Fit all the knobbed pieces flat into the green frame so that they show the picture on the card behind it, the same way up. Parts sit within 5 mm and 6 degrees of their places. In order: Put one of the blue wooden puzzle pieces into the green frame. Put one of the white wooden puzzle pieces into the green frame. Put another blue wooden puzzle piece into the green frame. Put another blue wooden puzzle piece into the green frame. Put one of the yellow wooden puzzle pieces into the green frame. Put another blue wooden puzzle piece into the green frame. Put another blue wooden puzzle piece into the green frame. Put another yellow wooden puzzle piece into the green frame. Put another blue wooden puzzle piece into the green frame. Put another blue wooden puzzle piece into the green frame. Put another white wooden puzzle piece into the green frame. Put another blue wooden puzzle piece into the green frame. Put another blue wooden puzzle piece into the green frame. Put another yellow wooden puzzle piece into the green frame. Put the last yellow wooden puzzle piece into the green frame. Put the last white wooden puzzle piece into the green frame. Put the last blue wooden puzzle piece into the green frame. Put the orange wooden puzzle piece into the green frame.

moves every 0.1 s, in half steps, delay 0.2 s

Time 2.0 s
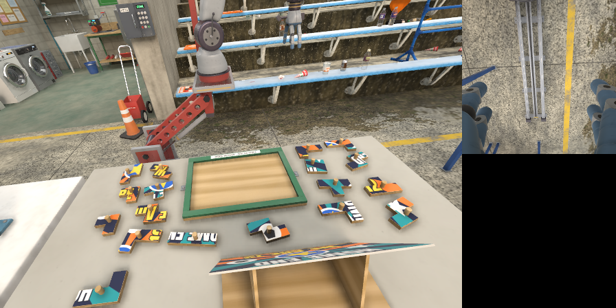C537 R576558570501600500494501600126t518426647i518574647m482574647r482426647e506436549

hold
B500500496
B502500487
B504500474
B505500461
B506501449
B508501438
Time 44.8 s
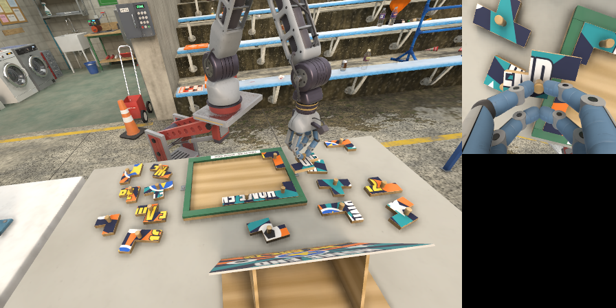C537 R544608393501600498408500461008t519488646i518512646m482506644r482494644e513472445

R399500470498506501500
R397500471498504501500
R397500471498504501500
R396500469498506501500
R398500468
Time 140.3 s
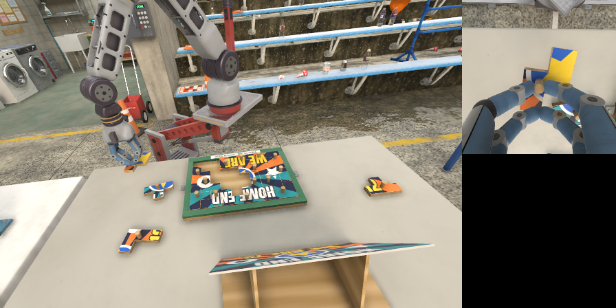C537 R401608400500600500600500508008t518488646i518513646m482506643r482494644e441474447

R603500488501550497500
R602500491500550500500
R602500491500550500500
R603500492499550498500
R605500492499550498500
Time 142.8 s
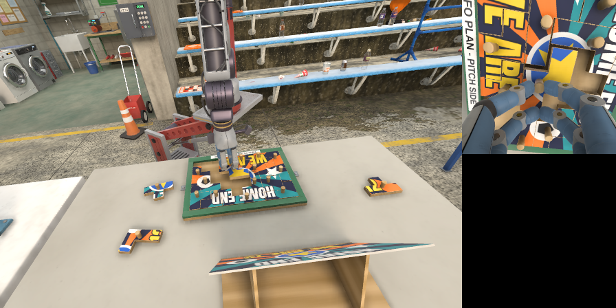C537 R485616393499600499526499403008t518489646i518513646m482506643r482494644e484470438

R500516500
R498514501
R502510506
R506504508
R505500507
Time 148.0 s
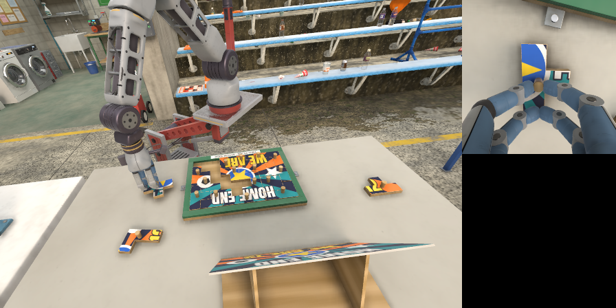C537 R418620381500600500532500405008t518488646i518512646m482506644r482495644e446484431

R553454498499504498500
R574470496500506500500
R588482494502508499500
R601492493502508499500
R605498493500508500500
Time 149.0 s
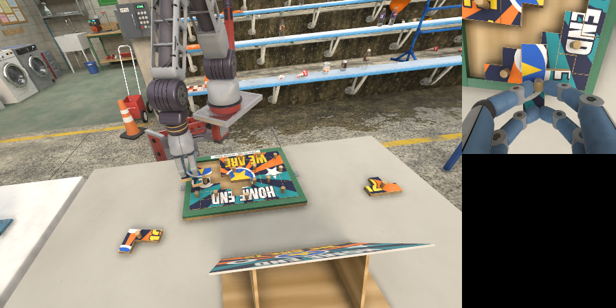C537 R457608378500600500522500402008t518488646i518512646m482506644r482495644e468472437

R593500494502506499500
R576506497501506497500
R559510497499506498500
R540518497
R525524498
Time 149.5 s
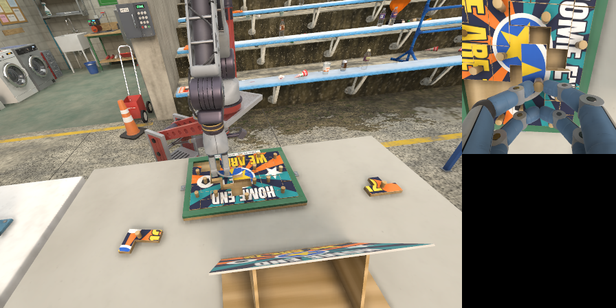C537 R479608377500600500517500401008t518488646i518512646m482506644r482495644e481472436

R511530500
R504532500
R500522500
hold
hold
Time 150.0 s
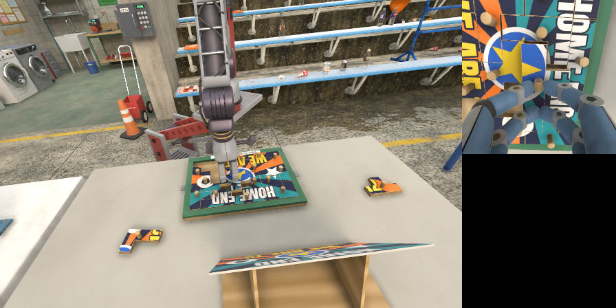C537 R486614377500600500515500401008t518488646i518512646m482506644r482495644e484475432

hold
R503502501500502500500
R506504500501504502500
R504508500
R503510501
R500514500
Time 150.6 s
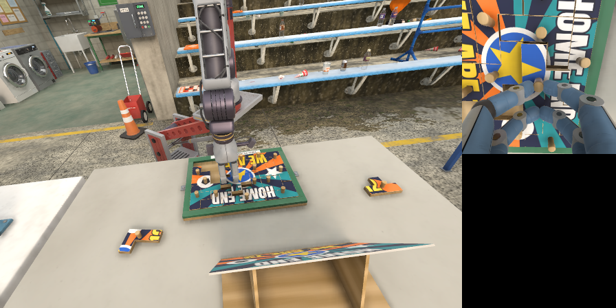C537 R486616377500600500514500401008t518488646i518512646m482506644r482495644e484476430

R500516500
R500516500
R500514500
R499510498
R498506496
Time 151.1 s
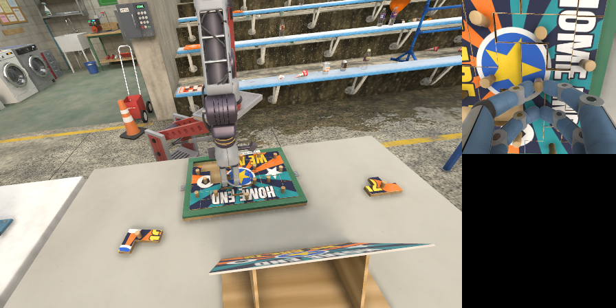C537 R486619377499600500514500401008t518488646i518512646m482506644r482495644e485478428

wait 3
Rt500509496i500488495m500492496r500508496
R500502500t500503499i500496499m500497499r500503499
Rt500499500i500501500m500501500r500499500
hold
R500498500t500499500i500501500m500501500r500499500
R500490500
R495472498t500497500i500503500m500503500r500497500
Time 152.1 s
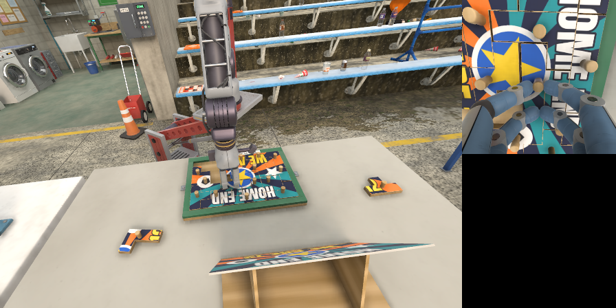C537 R486621376499600500514500401011t518486646i518513646m482507644r482493645e485479427

R488458492t500494500i500506500m500509501r500490501
R471462482t500491500i500510500m500514501r500486501
R454476471502498499500t500492500i500509500m500513501r500487501
R434490460m500509501r500491501
R421496450500496500500
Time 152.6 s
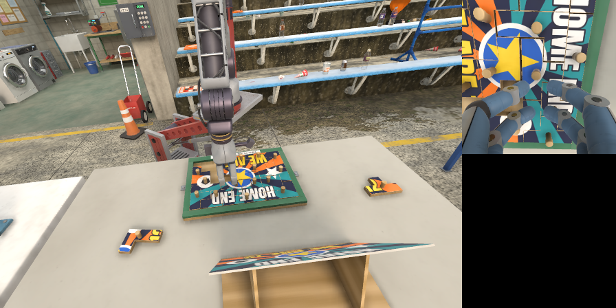C537 R483614375499600500514500401024t518479647i518519647m482516645r482484645e483476431

R411500446
R406500444500496500500
R403502443500496500500r500499500
R403502443498494501500
R403500443
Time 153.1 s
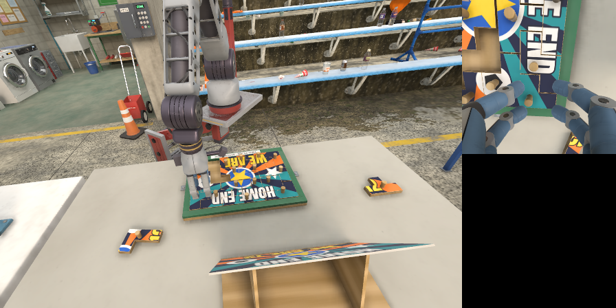C537 R463613363500600501516501401034t518475647i518525647m482524646r482476646e472481425

R405500442498496501500
R405500442500496500500
R406502444500496500500
R409502447498496501500
R417502452498496501500
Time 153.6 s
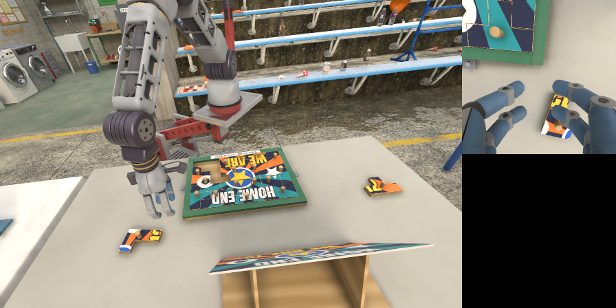C537 R441613349500600500520500402034t518475647i518525647m482524646r482475646e459491418

R431506459498496501500
R448514467
R463524478
R479528485
R491520493
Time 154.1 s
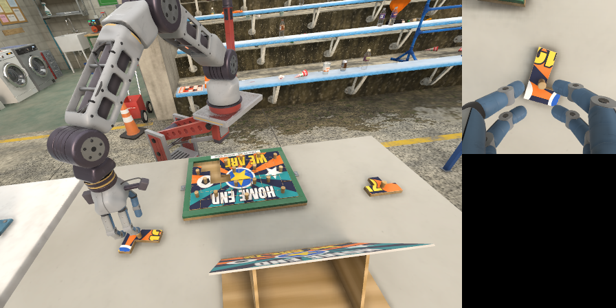C537 R418614337500600500523500403034t518475647i518525647m482524646r482475646e448504412

R497506499
hold
hold
R505516502t500502500i500498500m500499500r500501500
R508530503500498500500t500505500i500495500m500496500r500505500
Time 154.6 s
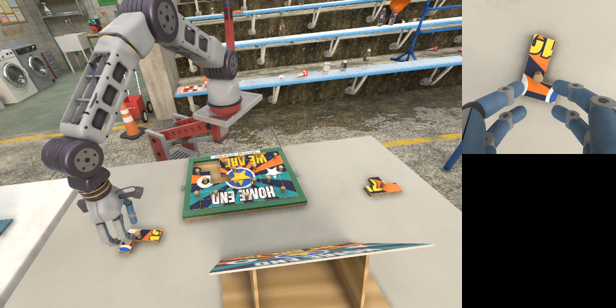C537 R416618335500600500523500403034t518475647i518525647m482524646r482475646e447508410

R507532501t500508500i500492500m500492500r500508500
R503518501t500510500i500490500m500490500r500510500
R500510500t500505500i500495500m500496500r500505500
Rt500504498i500493498m500495498r500506498
R500502500t500501500i500499500m500500501r500501500
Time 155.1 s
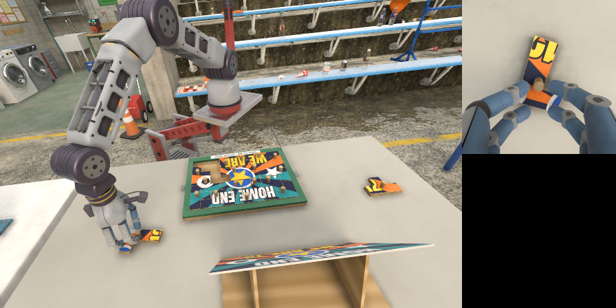C537 R417623335500600500524500403019t518483647i518518647m482517646r482482646e447510409

Rt500504501i500496501m500497501r500503501
Rt500498501i500501501r500503501
Rt500501499i500497499m500498499r500502499
Rt500505497i500491496m500493497r500506497
R500498500t500510496i500486494m500489495r500511495
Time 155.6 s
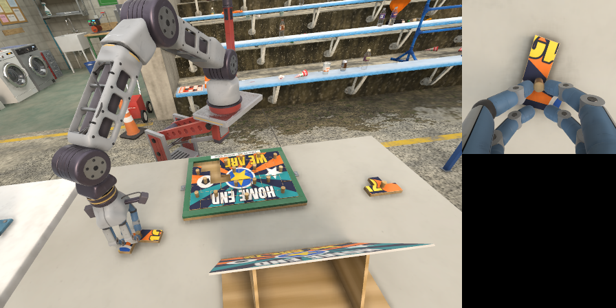C537 R417623335500600500524500403012t518486647i518514647m482513647r482487647e446510409

R500488500t500507498i500490497m500493498r500507498
R501472502t500507498i500491497m500496499
R504452505500498500500i500490497r500503499
R510438509500492500500m500496498
R523440519500480500500t500507497i500489495r500504498
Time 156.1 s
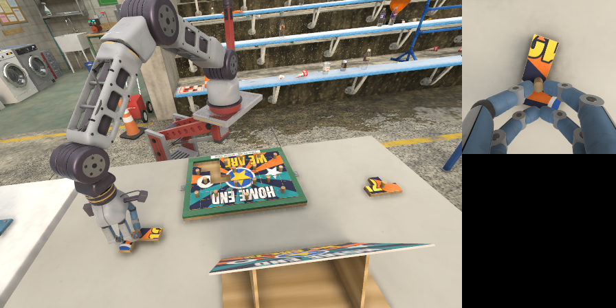C537 R417622335500600500524500403009t518487646i518512646m482507644r482494644e447508409

R536454531500466500500t500508497
R553470545500450500500i500489495m500495498
R564482556500440500500r500505498
R572492565500434500500i500488495
R578498570502432499500t500509497
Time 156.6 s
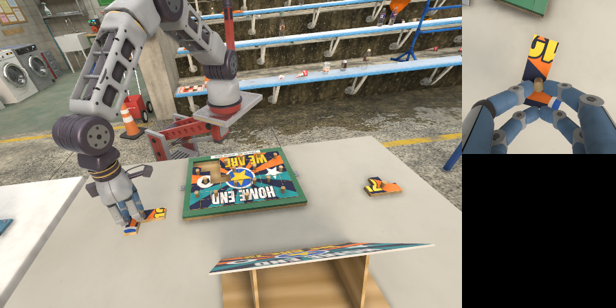C537 R424609341500600499546500411009t518487646i518512646m482506644r482494644e452496416

R582500572502432499500m500494498
R582500572500434500500t500510496i500486494m500493497r500507497
R580498573500434500500m500492496r500508496
R582498574500432500500
R583498576500432500500
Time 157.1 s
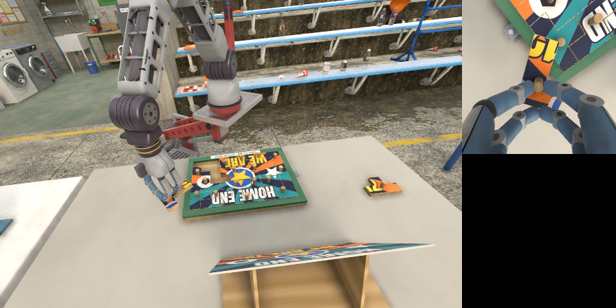C537 R444608359500600499588500452008t518488647i518512646m482506644r482494644e463482426

R581500577500434500500
R578500574502434499500
R571500568502434499500
R560504557501444497500m500493497r500507497
R547510546499458498500
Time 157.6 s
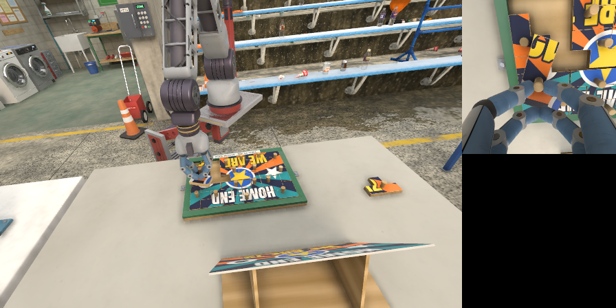C537 R465608378500600499600501510008t518488647i518512646m482506644r482494644e473472437

R530516531500476500500
R517524519
R507532508
R503532503
R500520500
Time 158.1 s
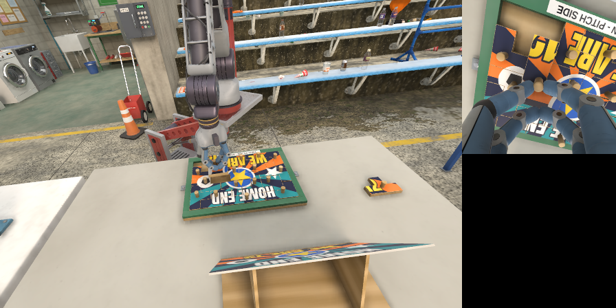C537 R475610388500600499591500541008t518488647i518512646m482506644r482494644e479469440

hold
hold
hold
R501506497496500502500
R501512497493500503500i500487495m500494497r500506497
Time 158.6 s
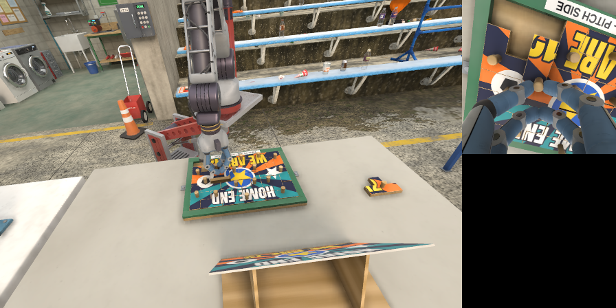C537 R476615389500600499591500541008t518488647i518512646m482506644r482494644e479471437

R502516499
R501518502
R500518500
R500514500
R503508497
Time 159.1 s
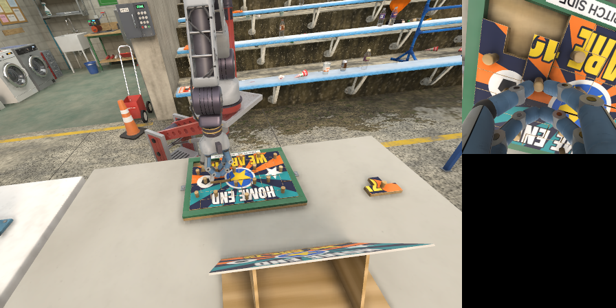C537 R476619389499600496591503541008t518488646i518512646m482506644r482494644e479472435

R505504496
R503502497
hold
hold
Rt500507497i500489496m500495498r500505498
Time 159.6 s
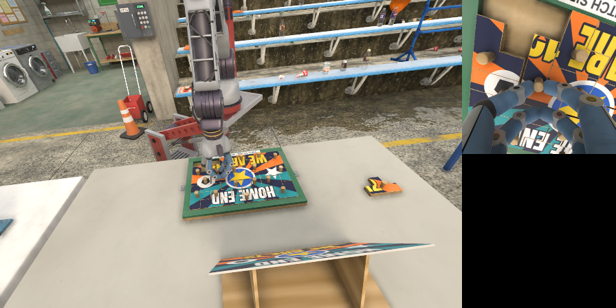C537 R477621388499600496591503541008t518488646i518512646m482506644r482494644e479474433

R500502500t500503499i500496499m500498499r500502499
Rt500499500i500501500m500501500r500499500
hold
R500498500t500499500i500501500m500501500r500499500
R502490499t500499500m500501500r500499500
R506472500t500497500i500503500m500503500r500497500
R514458497t500494500i500506500m500508501r500492501
R530462494t500491500i500509500m500513502r500487502
R550476490t500492500i500508500m500513502r500487502
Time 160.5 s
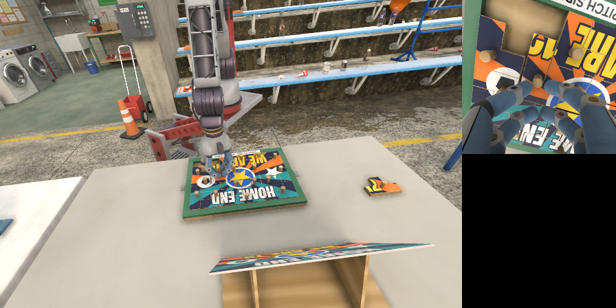C537 R478617388499600496591503540015t518484647i518516647m482509644r482491644e480473435

R571490488i500506500m500510501r500490501
R587496486
R598500481502500499500
R603502482
R605502481
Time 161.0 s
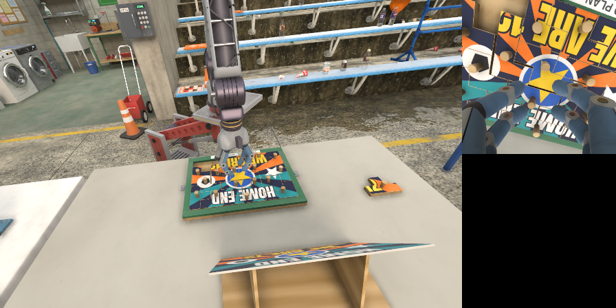C537 R494612385499600496591503541034t518475647i518525647m482524646r482476646e487470438

R605500481
R605500481502500499500
R605500481
R605500483
R605500483501500497500
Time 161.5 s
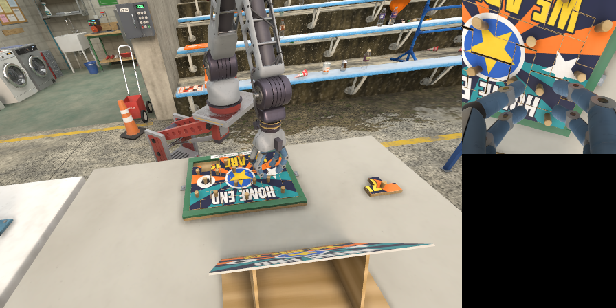C537 R521613380498600498591503540034t518475647i518525647m482525646r482475646e502474436

R605500481
R604500479
R605502481
R605502481502500499500
R605500481
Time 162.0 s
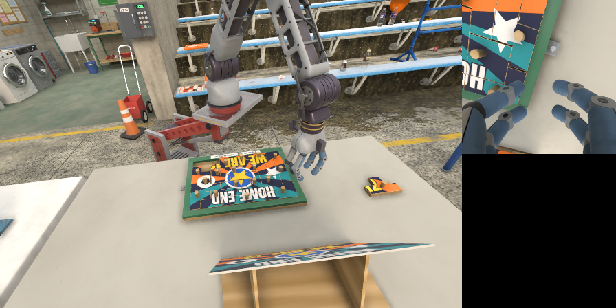C537 R545613375499600498591502540034t518475647i518525647m482525646r482475646e516481433

R605500481
R605500483
R605502483501500497500
R605500481
R603502482
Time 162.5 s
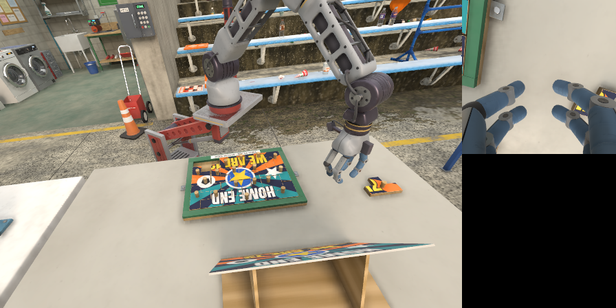C537 R575613370499600499592501540034t518475647i518525647m482525646r482475646e530491430

R599500483
R591502484
R574508485
R558516489502498499500
R538522493
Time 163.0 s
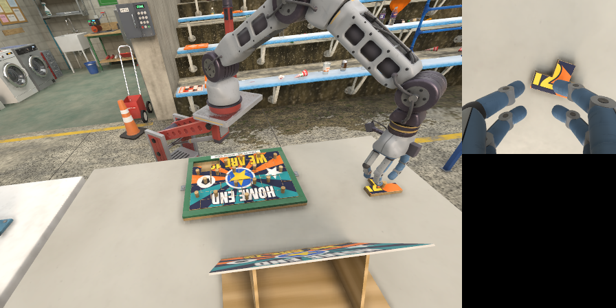C537 R600613365500600500592501540034t518475647i518525647m482525646r482475646e543505428

R524526496
R510518498
R504508498
hold
hold
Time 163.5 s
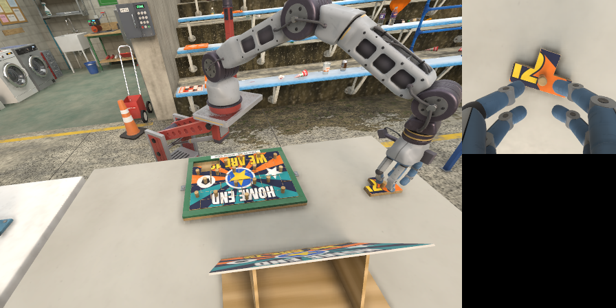C537 R607618364500600501591500541034t518475647i518525647m482525646r482475646e549516426

R503516503t500502500i500497500m500499501r500501501
R507532506500502500500t500506500i500494500m500496501r500504501
R507532506t500509500i500491500m500492500r500508500
R503518501t500510500i500489500m500490500r500510500
Rt500506500i500494500m500494500r500506500
R500506500t500505500i500494500m500494500r500506500
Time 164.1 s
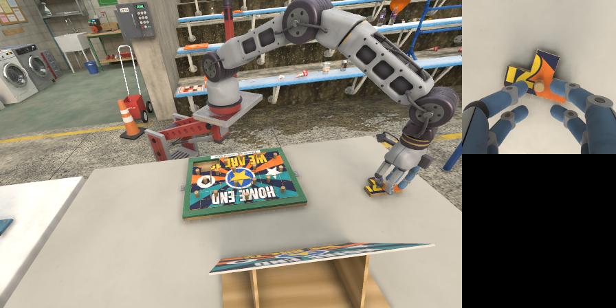C537 R608622365500600501592500540023t518481647i518520647m482521647r482479647e550518426

Rt500502499i500496499m500497499r500503499
Rt500506497i500490496m500491496r500509496
Rt500510495i500484493m500487494r500513494
Rt500511495i500483492m500487494r500513494
Rt500511495m500491496r500509496
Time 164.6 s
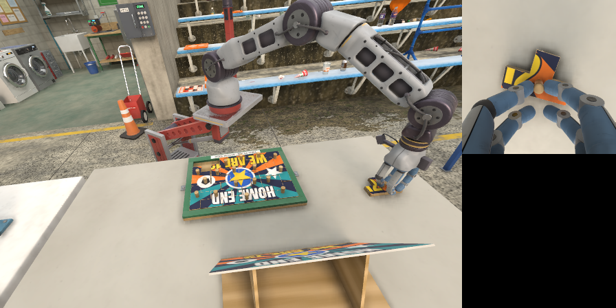C537 R609623365500600500592500540010t518487646i518513647m482511646r482488646e550519425

R500496500
R500486500
R500472500
R494454500499502498500
R486440502499506498500
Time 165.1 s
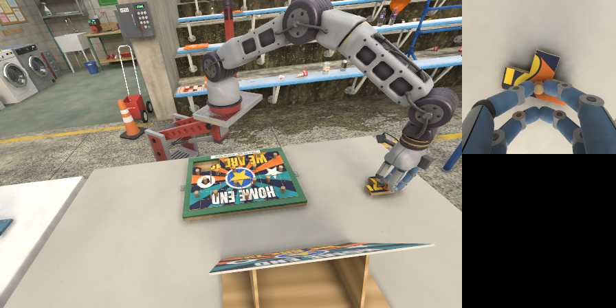C537 R608623365500600500592500540008t518488646i518512646m482506643r482494643e550518426

R464440508500520500500
R444454512501534502500
R419470518501550502500
R403484522501560502500
R390492526500566500500
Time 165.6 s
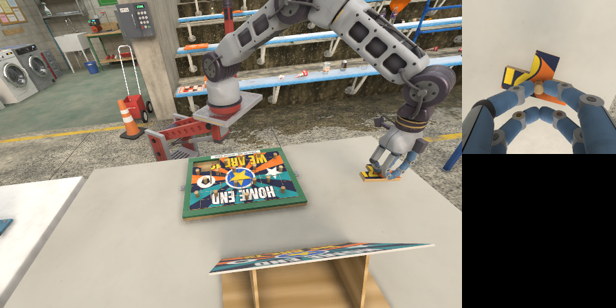C537 R602610366500600500596500528008t518488646i518512646m482506643r482494643e544506429

R385498530500566500500
R381500532503566501500
R384500533503566501500
R384498533501566502500
R384498534501566502500
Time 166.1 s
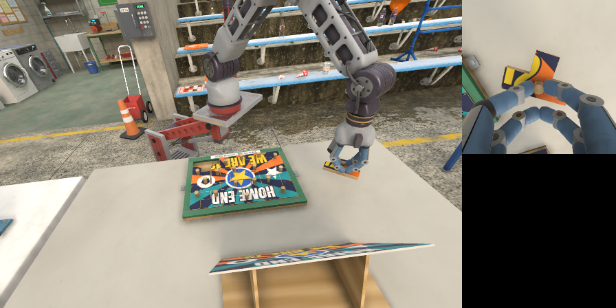C537 R571608374501600500594499467008t518488646i518512646m482506643r482494643e529488433

R385500536501566502500
R385500536501566502500
R388500537501566502500
R388500537501566502500
R390498538501566502500
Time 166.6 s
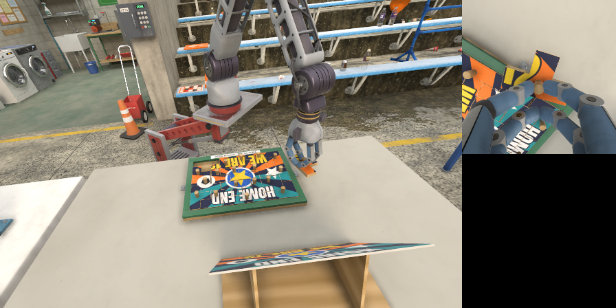C537 R542608383501600500560499420008t518488646i518512646m482506643r482494643e514476438

R390498538500566500500
R390500538500566500500
R391500540501566502500
R395500539503566501500
R397500538501566502500
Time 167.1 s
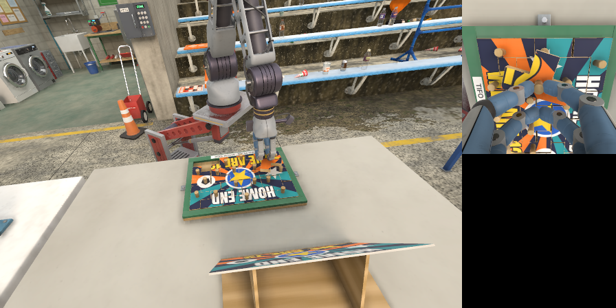C537 R516608392501600499511499401008t518488646i518512646m482506643r482494643e499468444

R397500538501566502500
R397500540501566502500
R397500538500566500500
R400500537500564500500
R407498536501564502500
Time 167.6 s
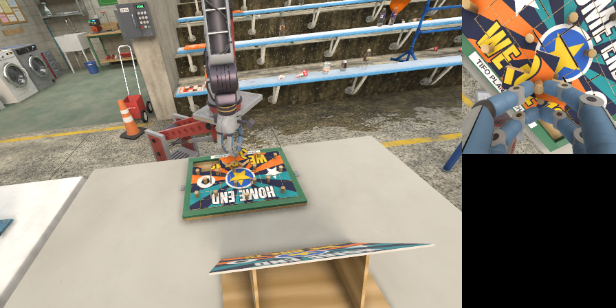C537 R487608404501600500448500415008t518488646i518512646m482506643r482494643e485464450

R416500532501564502500
R431506526501554502500
R447510519501540502500
R464518513501524502500
R477524507
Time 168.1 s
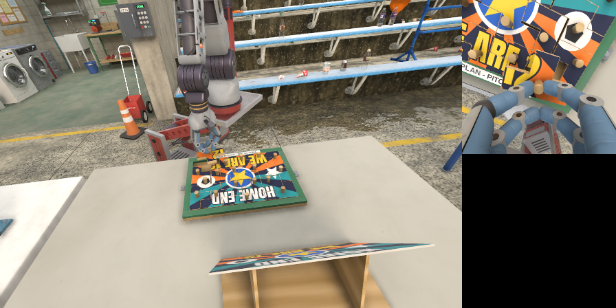C537 R465609412501600499412501453008t518488646i518512646m482506643r482494643e474462454

R488530503
R496530500
R500522500
hold
hold
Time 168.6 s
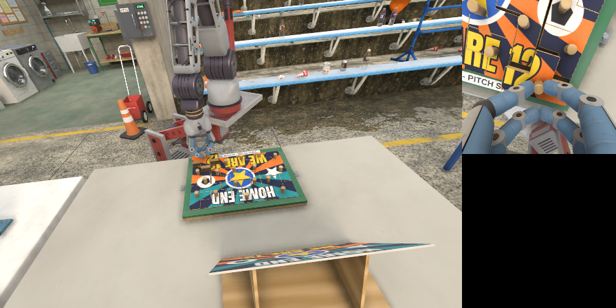C537 R461616413500600500409500459008t518488646i518512646m482506643r482494643e470465449

hold
R501502497
R501504497498502501500
R501506497
R500508500
R500514500
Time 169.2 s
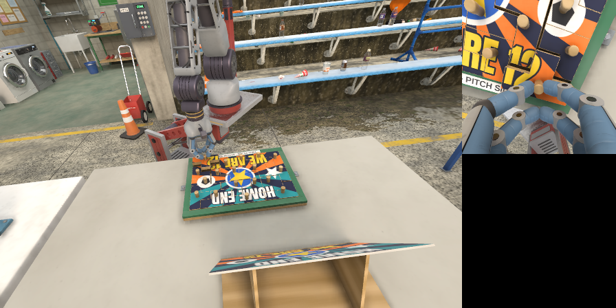C537 R461616413500600499409500460008t518488646i518512646m482506643r482494643e470466447

R500518500
R500518500
R500514500
R498508501
R498504501
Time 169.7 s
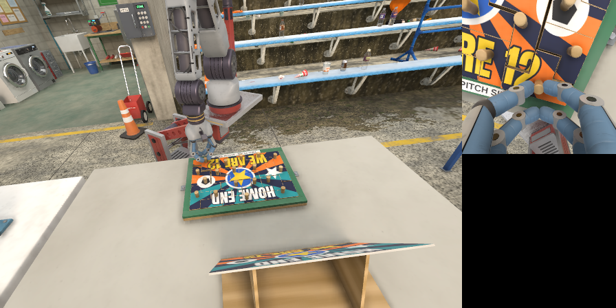C537 R461620413500600499408499460008t518488646i518512646m482506643r482494643e469468443

R498502501
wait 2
R500502500t500506498i500492497m500496498r500504498
Rt500499500i500499500m500499500r500501500
Ri500501500m500501500r500499500
hold
R500498500t500499500i500501500m500501500r500499500
R500490500m500501500r500499500
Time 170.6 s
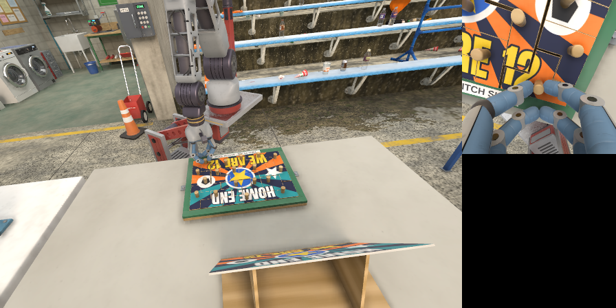C537 R461621413500600499408499460011t518486646i518514647m482507644r482493644e468469442

R500470500t500495499i500505499m500505500r500495500
R502454499t500492500i500509500m500512502r500489502
R509452490500502500500t500489500i500511500m500516502r500484502
R519462477502504499500t500488500i500512500m500517502r500483502
R532458461502506499500t500488500i500512500m500515501r500484501
